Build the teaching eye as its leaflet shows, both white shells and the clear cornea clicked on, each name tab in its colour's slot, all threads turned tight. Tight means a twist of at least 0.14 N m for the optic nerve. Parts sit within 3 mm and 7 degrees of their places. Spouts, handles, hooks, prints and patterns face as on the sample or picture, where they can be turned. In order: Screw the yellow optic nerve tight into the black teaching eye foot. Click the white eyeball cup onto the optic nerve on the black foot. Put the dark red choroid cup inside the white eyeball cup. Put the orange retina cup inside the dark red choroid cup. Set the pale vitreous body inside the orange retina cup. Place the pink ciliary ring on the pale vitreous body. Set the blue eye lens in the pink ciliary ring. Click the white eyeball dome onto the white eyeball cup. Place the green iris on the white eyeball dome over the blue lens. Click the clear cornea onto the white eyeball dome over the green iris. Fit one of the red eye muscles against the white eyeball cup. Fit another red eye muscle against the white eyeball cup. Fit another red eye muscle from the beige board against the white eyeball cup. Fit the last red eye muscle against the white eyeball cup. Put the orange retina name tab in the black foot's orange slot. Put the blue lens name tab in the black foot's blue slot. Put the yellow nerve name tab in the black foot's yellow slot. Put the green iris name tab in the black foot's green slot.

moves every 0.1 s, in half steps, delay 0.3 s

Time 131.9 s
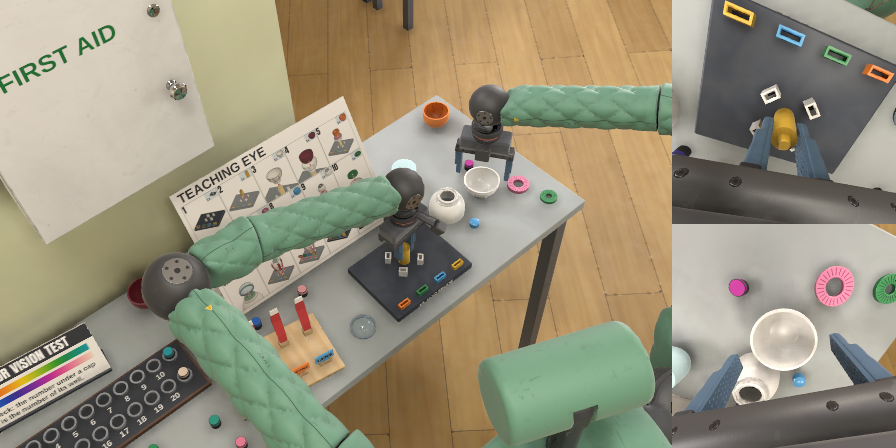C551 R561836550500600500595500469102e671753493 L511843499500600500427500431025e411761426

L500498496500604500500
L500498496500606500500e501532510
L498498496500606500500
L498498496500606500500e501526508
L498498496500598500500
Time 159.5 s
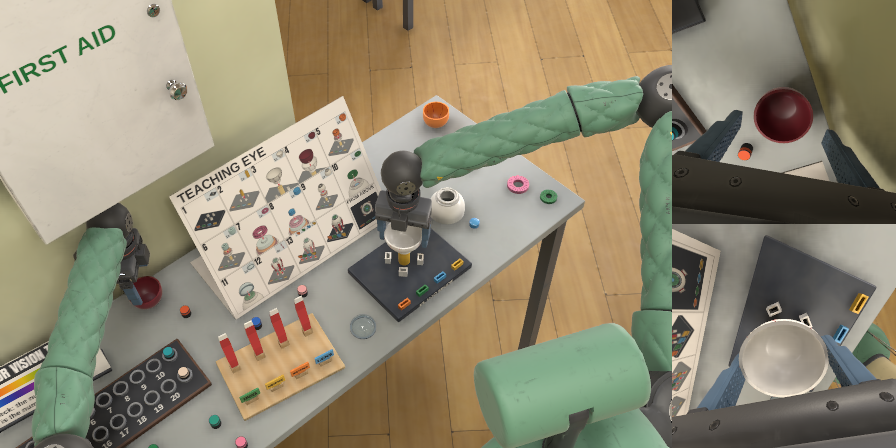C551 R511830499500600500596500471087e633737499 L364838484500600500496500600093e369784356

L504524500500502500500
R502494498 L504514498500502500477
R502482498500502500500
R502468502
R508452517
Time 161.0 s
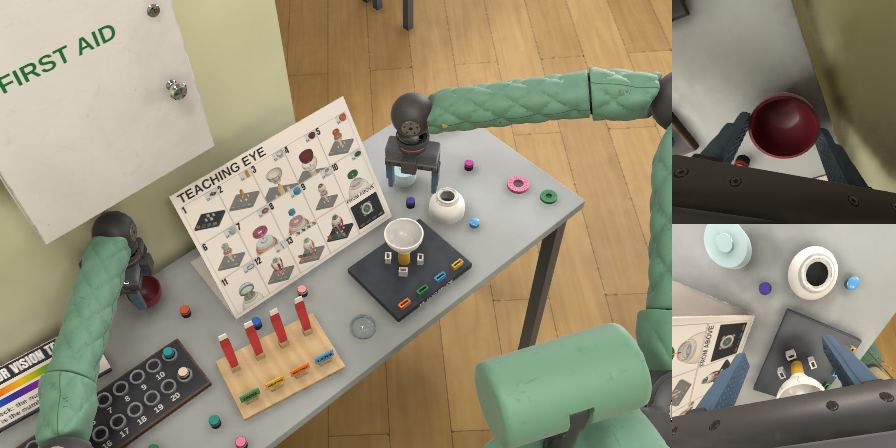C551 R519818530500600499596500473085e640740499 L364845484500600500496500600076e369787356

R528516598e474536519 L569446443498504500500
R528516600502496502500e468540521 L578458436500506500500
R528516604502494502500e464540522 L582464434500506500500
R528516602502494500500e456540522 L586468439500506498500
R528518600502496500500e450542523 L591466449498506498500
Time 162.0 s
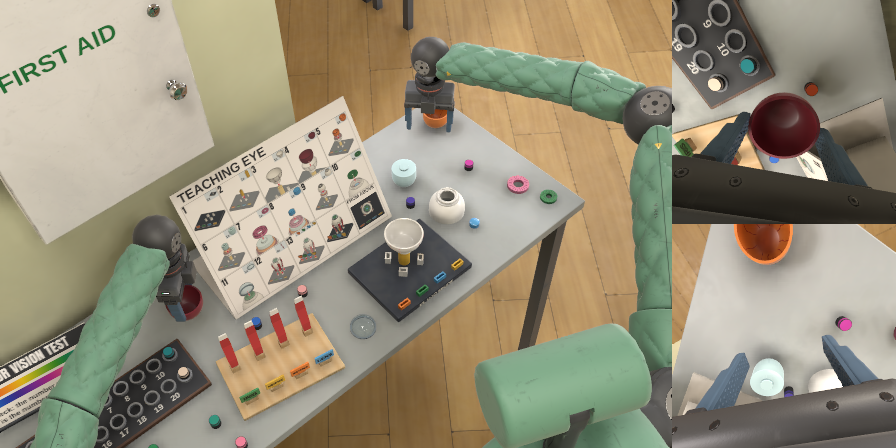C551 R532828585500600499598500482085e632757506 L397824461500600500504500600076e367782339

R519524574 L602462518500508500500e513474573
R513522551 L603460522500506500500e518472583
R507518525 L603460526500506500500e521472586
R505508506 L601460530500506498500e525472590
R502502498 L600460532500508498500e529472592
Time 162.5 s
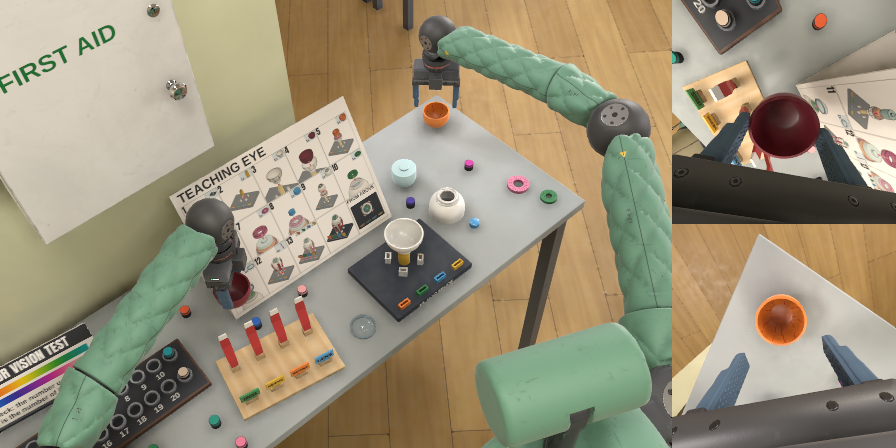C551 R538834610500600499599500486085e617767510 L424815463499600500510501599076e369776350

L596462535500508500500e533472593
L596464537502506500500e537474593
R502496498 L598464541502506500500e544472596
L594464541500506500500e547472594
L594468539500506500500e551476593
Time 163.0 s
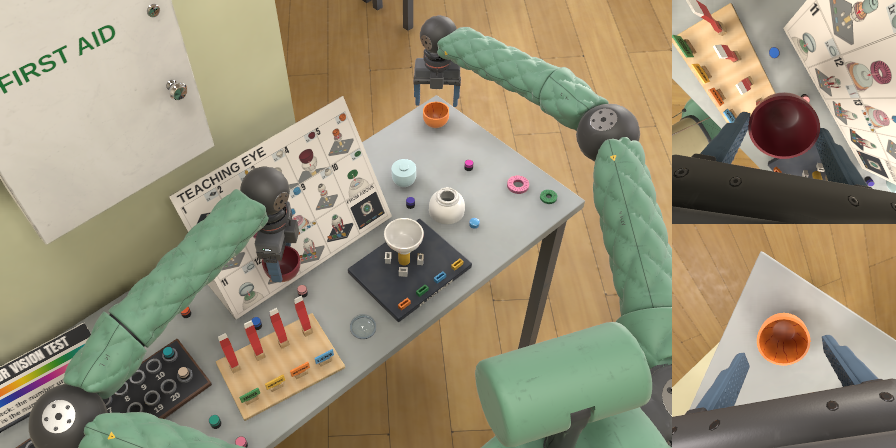C551 R539837614500600500599500486085e614770511 L451805471500600499516501599076e376766372

L598472541500506500500e555478593
L598476541502508500500e559482591
L599480543502508500500e563486590
L596490541500506500500e565492588
L596502539500506498500e567498586
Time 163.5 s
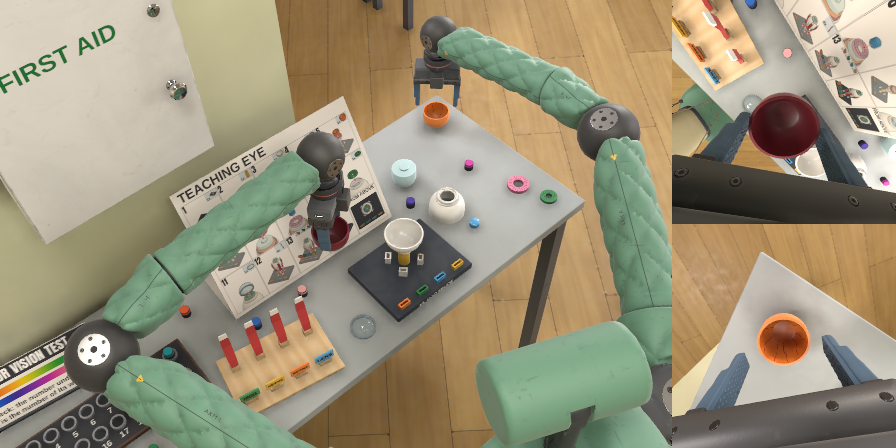C551 R539837614500600500599500486085e615769511 L476797483499600499522501598076e388757395

L590524537500506498500e562510578
L582542534502506500500e555524573
L559560524502504500500e540534556
L535568513e522540540
L514554503e508536523
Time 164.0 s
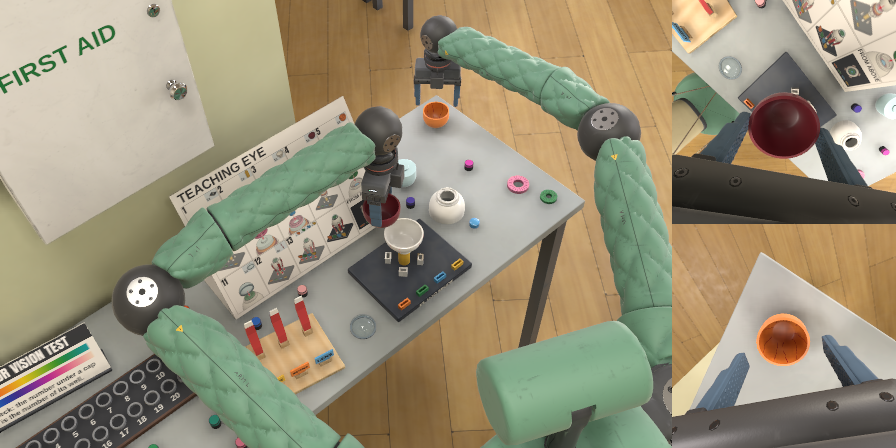C551 R539837614500600500599500486085e615769511 L503797495500600499528501596076e405753417

L504534500
L500514498500502500500
L500502498500502500500
hold
hold
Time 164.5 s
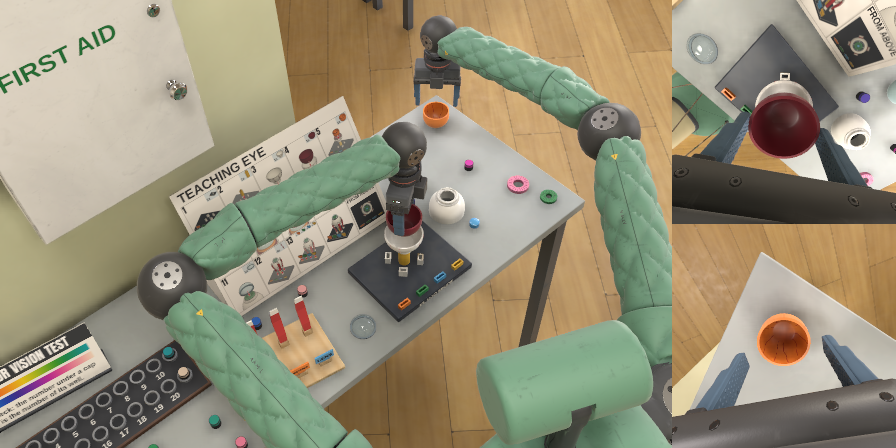C551 R539837614500600500599500486085e615769511 L512812499500600500530500595076e410759425

hold
hold
L498498496
L495498494
L495498494
hold
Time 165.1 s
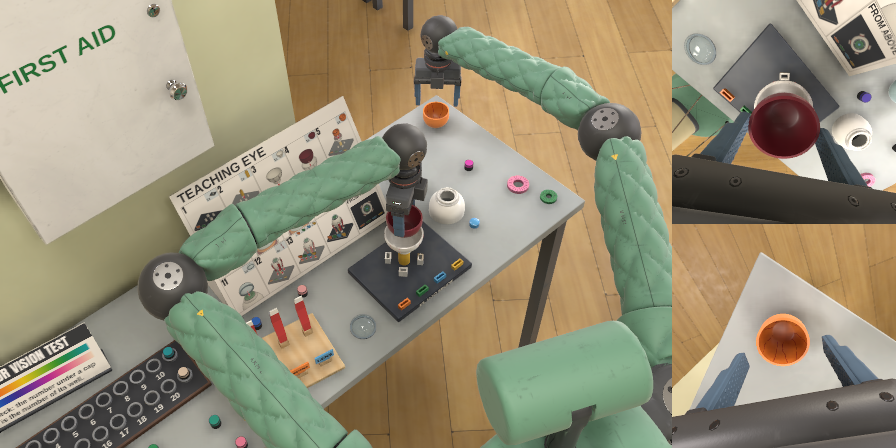C551 R539837614500600500599500486085e615769511 L512812499500600500531500595076e410760425

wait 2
L500502498
L500508498
L500518498
L500528498
L500532498
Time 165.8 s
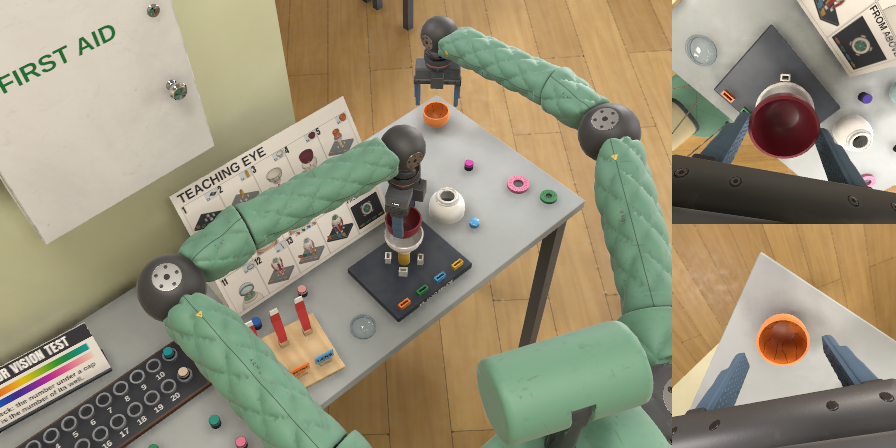C551 R539837614500600500599500486085e615769511 L511813499500600500531500595076e410760425

L498530498
L500524496e499522506
L500514496e501516506
L500508496e503512506
L500506498
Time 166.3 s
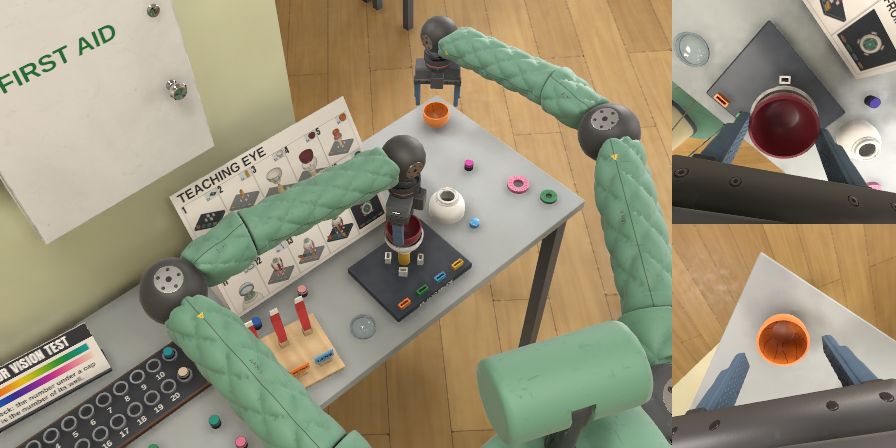C551 R539837614500600500599500486085e615769511 L511821499500600500531500595076e409765426

hold
hold
L498498496
hold
R500498496 L500498496500500500511
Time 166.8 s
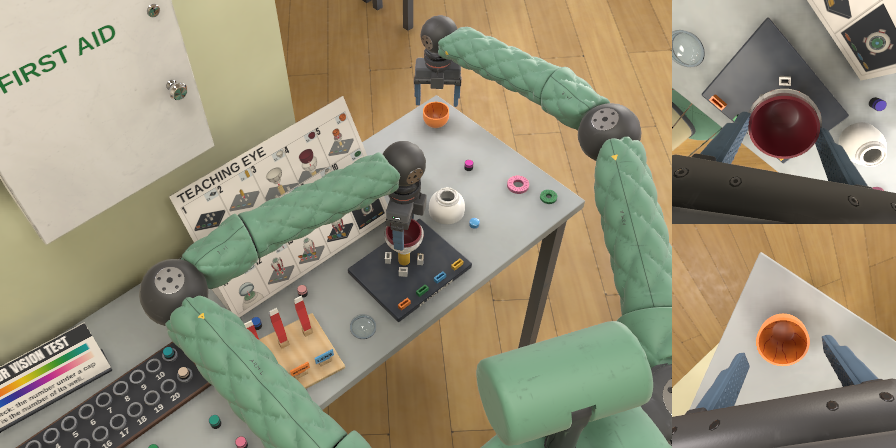C551 R539837614500600500599500486085e615769511 L512824499500600500531500595076e409766426

R500504496
R498514496 L500498498
R498522496
R498528496
R500522496
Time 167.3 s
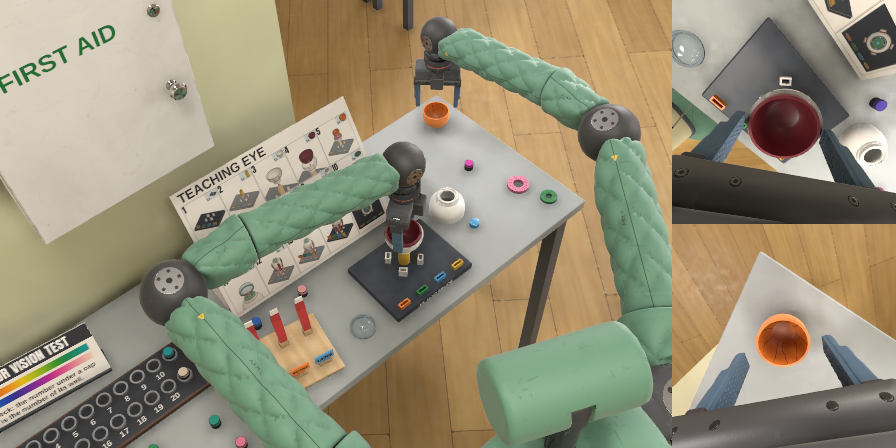C551 R539838614500600500599500486085e615770511 L511824499500600500531500595087e409766426

R500514496500498500477 L500494496
L498484496
R500498496 L490472499
L462462504500502500500
L432458507500506500500
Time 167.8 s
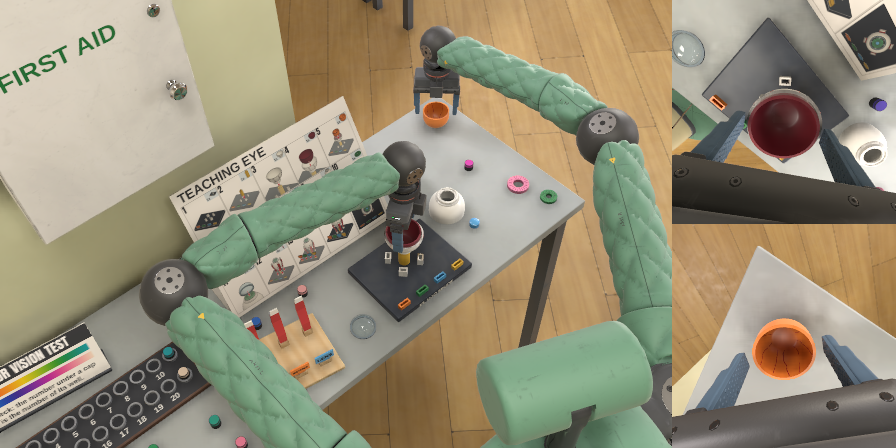C551 R539845614500600500599500487085e615773511 L511824499500600500531501595087e409766426

L408462509502510500500e458506458
R500496498502500500493 L393468511502512500500e455506452
R500496498502500500504 L391472513500514500500e459510456
R502494496 L393474513500514500500e464514459
R500486496 L397478512500512500500e468514463
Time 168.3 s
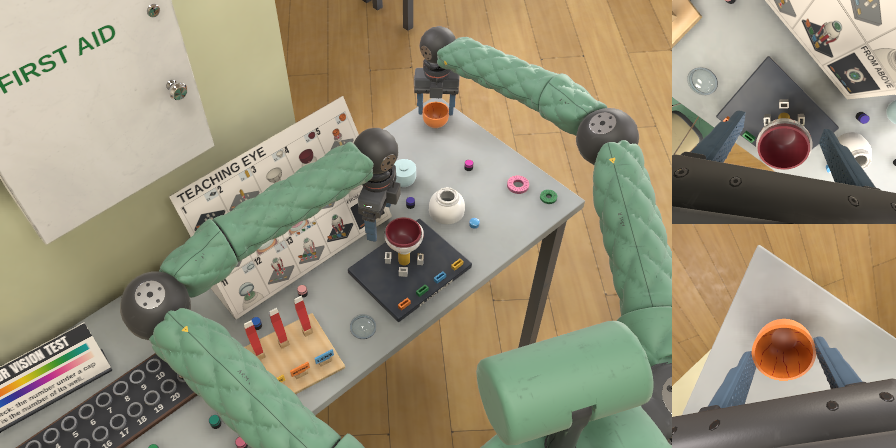C551 R539845614500600500599500487067e615773511 L495814501500600500536500593087e403764418

R499474494 L410486509500510500500
R496454478 L436498506
R492440459 L464508504500502502500
R485434433500498500500 L486506501
R479444412498496500500 L500500498
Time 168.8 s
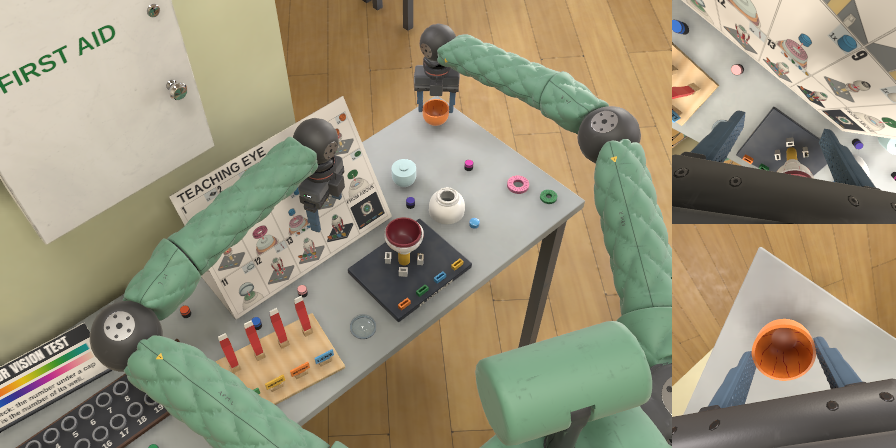C551 R539842613500600501599500487068e615772511 L469810505501600500546500589087e392765405

R478452400498496500500e529464489
R476462396498496500500e525466488
R474464394498496500500
R474466394498496500500 L500498498
R474466394498494500500
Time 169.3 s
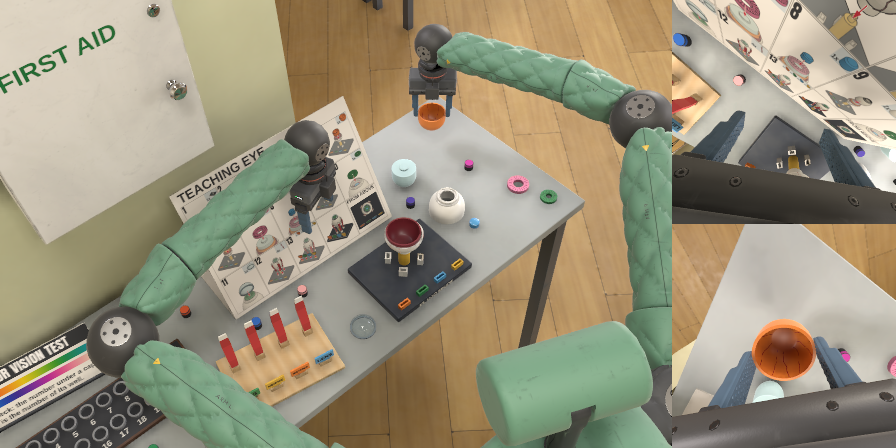C551 R534827593500600501599500490068e628759508 L466811505500600500546500589087e391767403

R474466394e507476491
R473466392498496500500e503474490
R471464392500494500500
R472466394500494500500
R473466392498496500500
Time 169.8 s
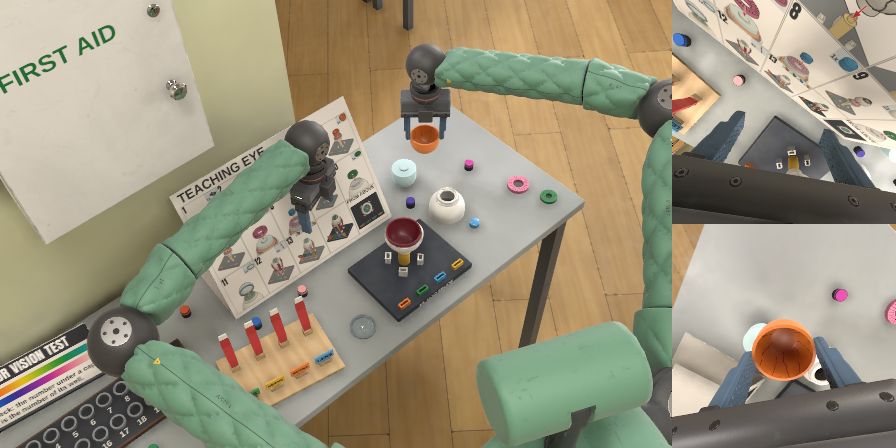C551 R527819565500600501600500494068e637749503 L466811505500600500546500589087e391767404

R476468396498496500500e491478493
R474466394498494500500e487474491
R471464392498494500500e483474492
R473468392500496500500
R474472394500496500500
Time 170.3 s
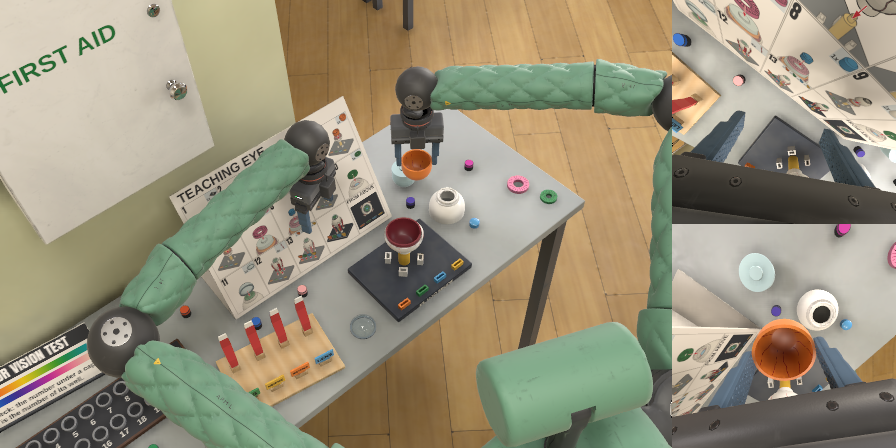C551 R520811537500600501600500499068e641741499 L466811505500600500546500589087e391767404

R474480396498496500500e474482497
R476494404498496500500e472486499
R482512419e472498505
R489524449500498500500e477510510
R496524478e483514512
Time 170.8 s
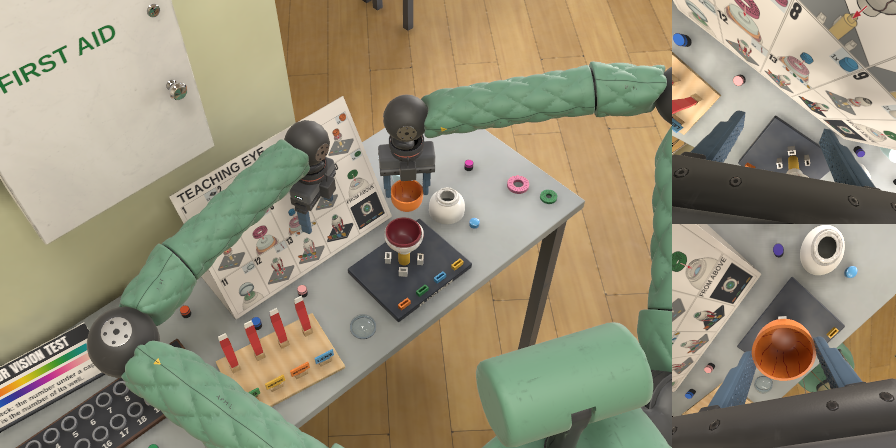C551 R513804508500600501600500503068e639732495 L466811505500600500546500589087e391767404

R501514494
R502504498
hold
hold
hold
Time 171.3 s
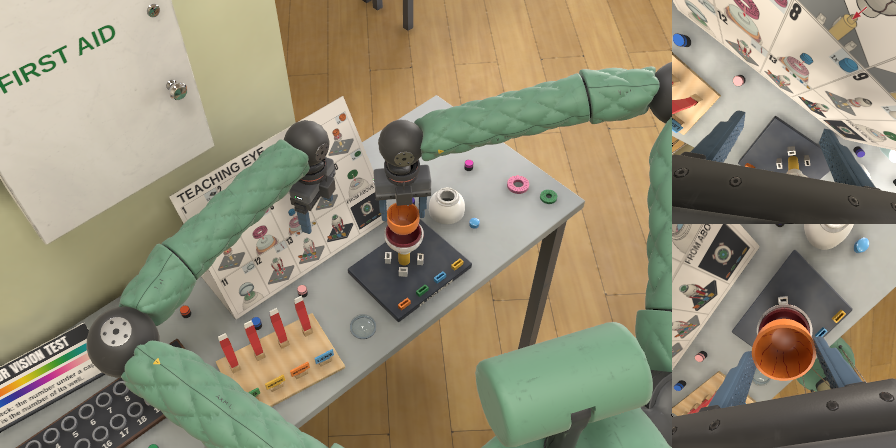C551 R511809499500600501600500504068e636731495 L466812505500600500546500589087e391767404

hold
L504498500
hold
L504496500
hold
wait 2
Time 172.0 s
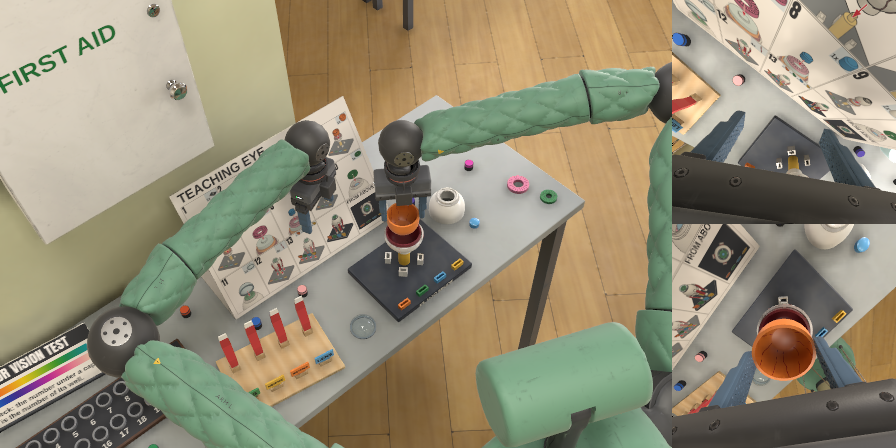C551 R511809499500600501600500504068e636731495 L466812505500600500546500589087e391767404

R502502498 L502498498
R502508498498500500500
R502520498
R502530498
R502536498
R502536498e485520512
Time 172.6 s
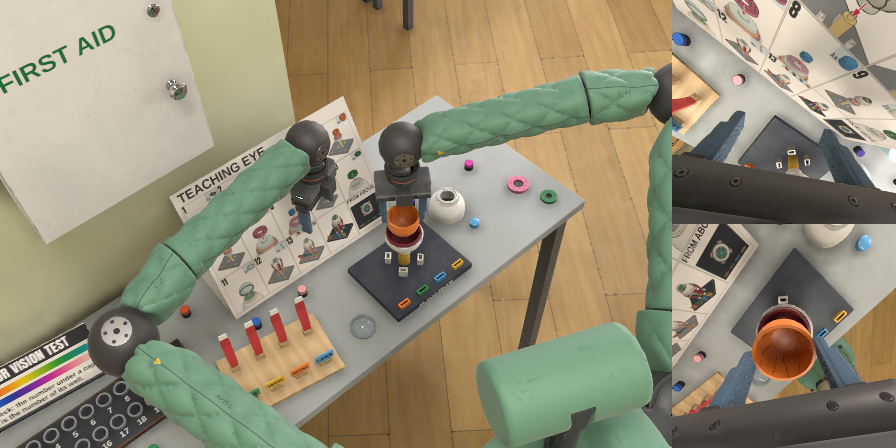C551 R511811499500600500600500504068e636732496 L466812505500600500546500589087e391767404

R502526498
R502514498
R502510500
R502508500
hold
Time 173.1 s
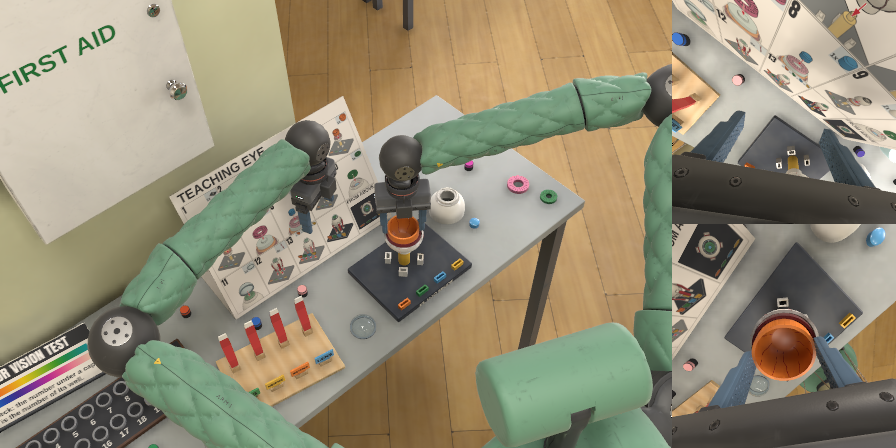C551 R511820499500600500600500504068e634736497 L466812505500600500546500589087e391767404

hold
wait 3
R502498500500500500512
hold
hold
R502496498
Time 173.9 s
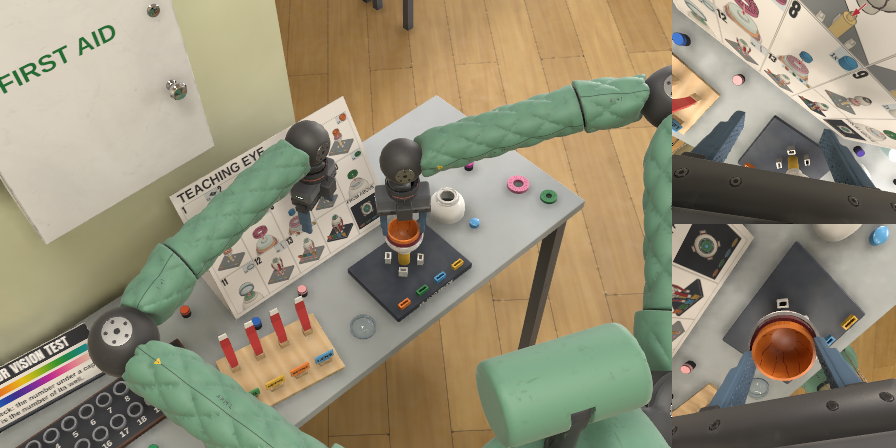C551 R511822499500600500600500504068e634737498 L466812505500600500546500589087e391767404

hold
hold
L504496500500500500489
L515498507
R502496498 L530500515
R504486500 L553502531e537500553
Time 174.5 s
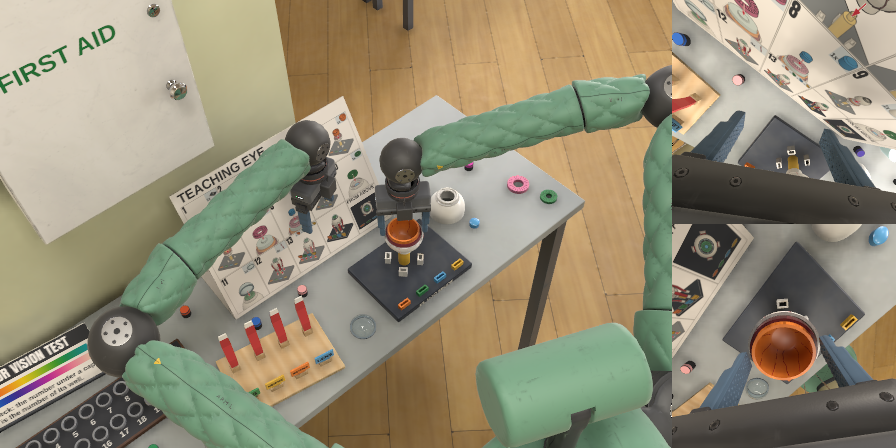C551 R511822499500600500600500504080e634737498 L466812505500600500546500589087e391767404

R506472501 L573502543e553498569
R521464512 L589502551e566498580
R541466526500498500489 L594504555e573506583
R565482544500496500500 L594504557e576508583
R580502556500496500500 L590504557e578508577
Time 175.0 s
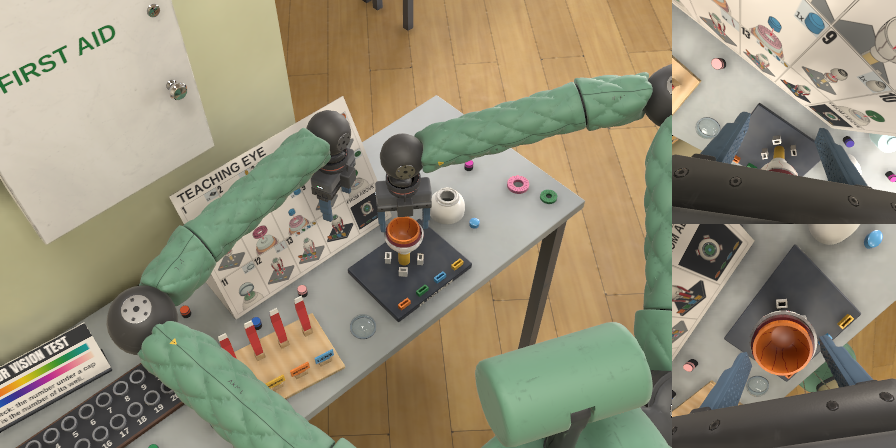C551 R512818500500600500600500504080e635735498 L478813513500600500546500589076e398766413

R584516560500496500500 L586504562502502500500e582510574
R584522562500494500500 L585504566e588512574
R584524560502494500500 L577504571e591514571
R584526560502494500500 L566504578e595516567
R582526558502494500500 L545504588e595522563
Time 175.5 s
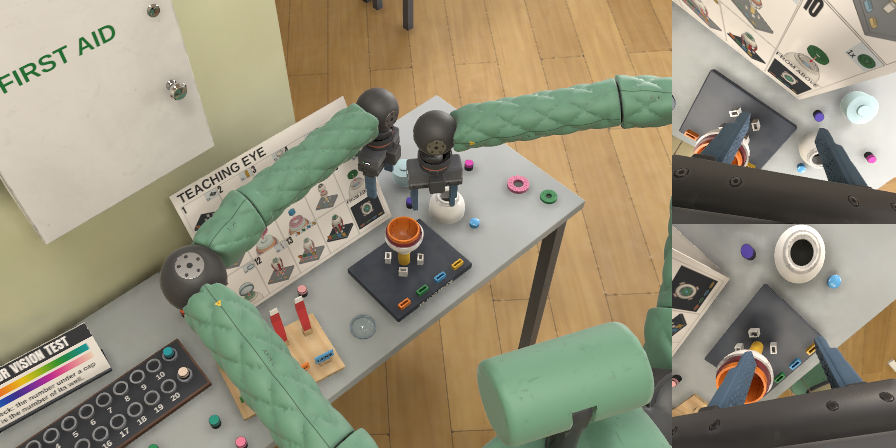C551 R531818514500600499600500507069e652739495 L503815530500600500547500588076e417765433

R580524558500494500500 L523510594e592526557
R580524560500494498500 L506530586e579534548
R582526560500494498500 L497550571e564548540
R582526558502494500500 L493566549e547552532
R582528558502494500500 L495574527e530552521
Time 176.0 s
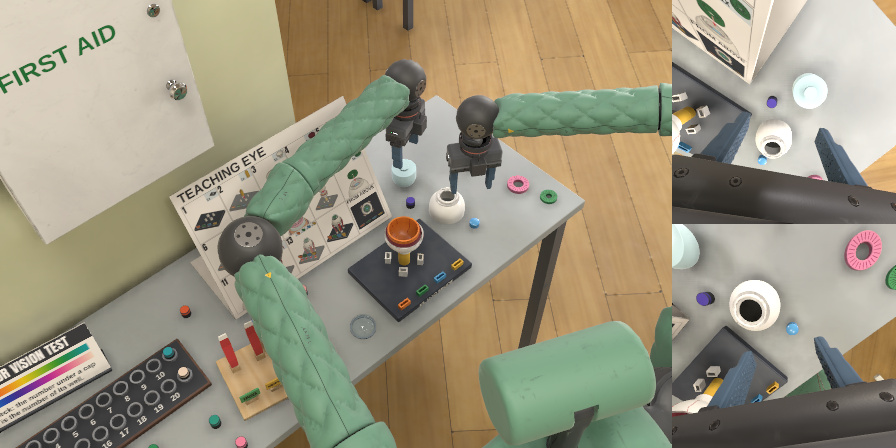C551 R553825531499600499599501513069e671749492 L516818554500600499547501588076e440767449

R578532555502494500500 L495556509
R576538555502494500500e526536495 L496536500
R563546546 L498512496
R550550535500496498500
R530544519
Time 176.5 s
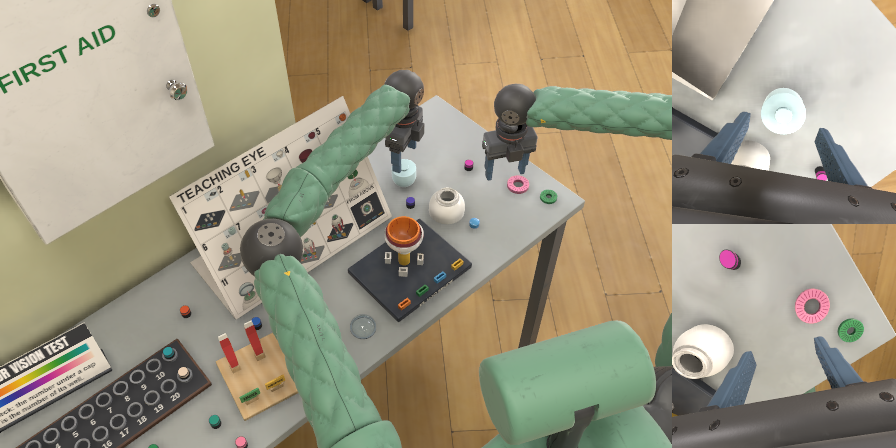C551 R575835548499600500598501519069e685759488 L515834563500600500547500588076e448777455

R511528507 L498498498
R500512500
R498500498
R498496496
hold
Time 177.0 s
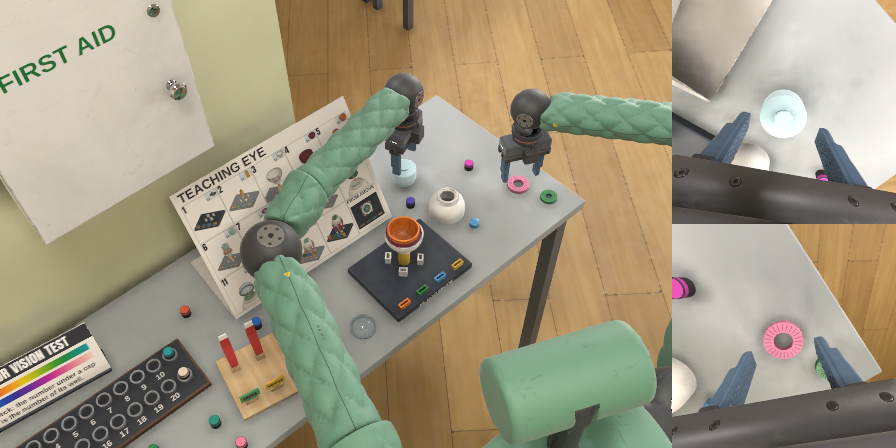C551 R585846555500600499598500521069e689765487 L515836563500600500547500588076e448778455

hold
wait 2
R496494496 L498496496
hold
L498496496
hold
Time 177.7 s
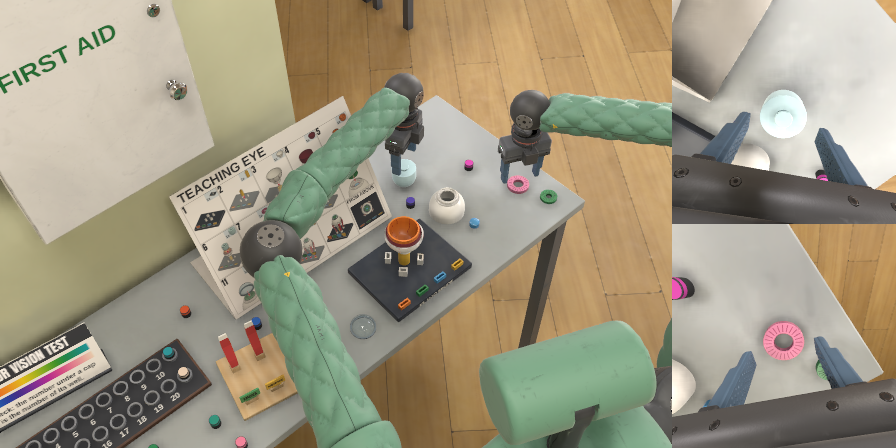C551 R585846555500600500598500521069e689765487 L515836563500600500547500588076e448778455

hold
L500506498
L498516498
L498526496
L500530496
L500524498
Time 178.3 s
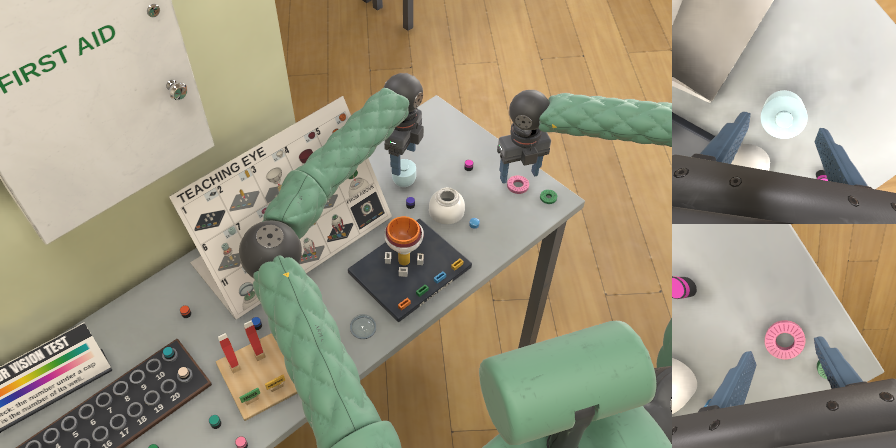C551 R584846555500600500598500521069e689765487 L515836563500600500547500588076e447778455

L500514498
hold
L500500496
L498498496500500500477
hold
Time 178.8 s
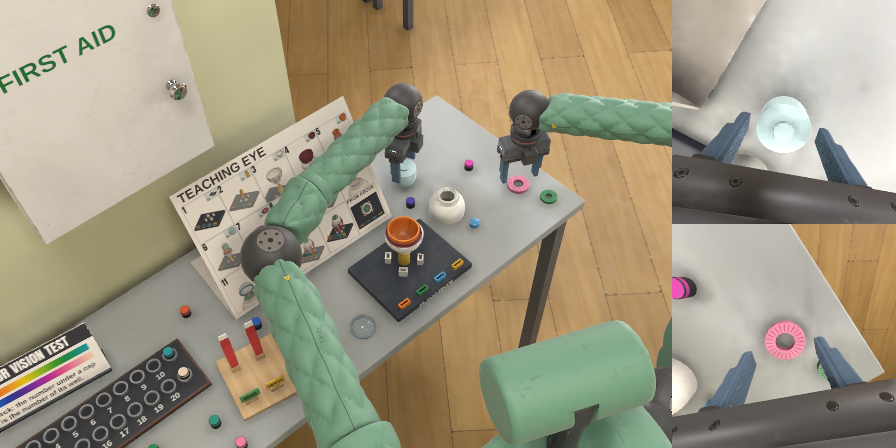C551 R584846555500600500598500521069e689765487 L515843563500600500547500588076e447782455

L498496498
hold
hold
hold
L500494496500500500492
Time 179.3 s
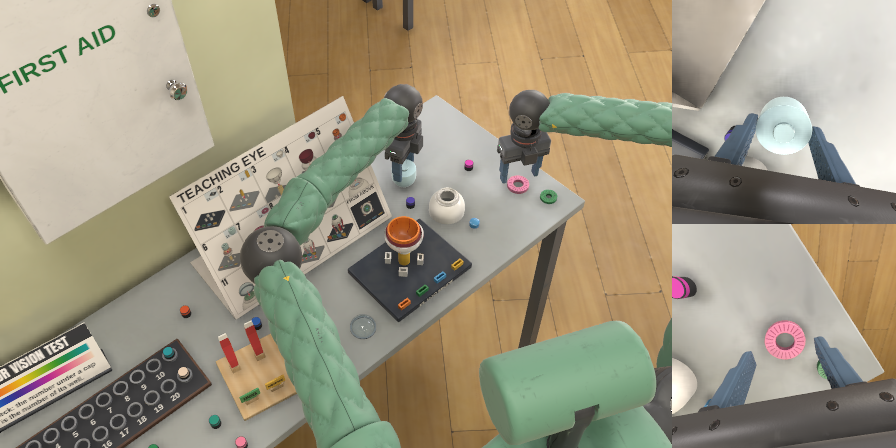C551 R584846555500600500598500521069e689765487 L515844563500600500547500588060e447783455

L500486496
L501476494e517498506
L508458479e508484501
L516442460502498500500e498480498
L526436439502496500500e487476491
L531440425500494498500e483474488
L534440418498492498500e485472487
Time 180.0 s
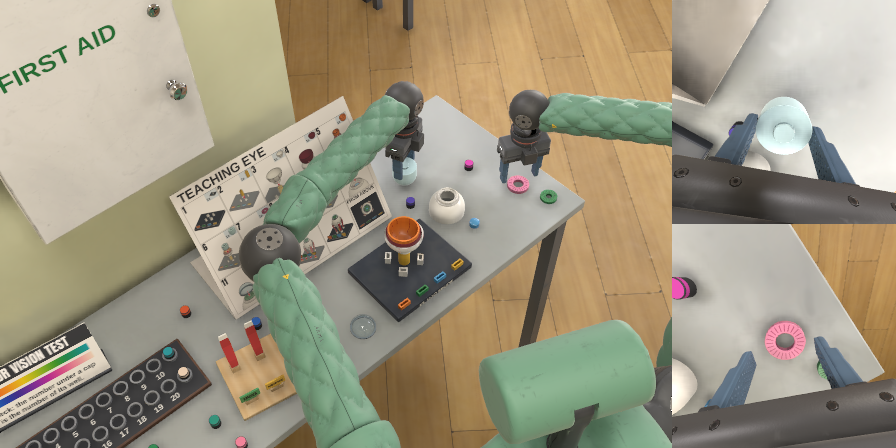C551 R584846555500600500598500521069e689765487 L516840562500600500547500588060e446780455

L532442414498492500500e483476486
L525440411500494500500e478476484
L511442412500494500500e472476479
L499438410500492498500e465474473
L485438411498492498500e461474468
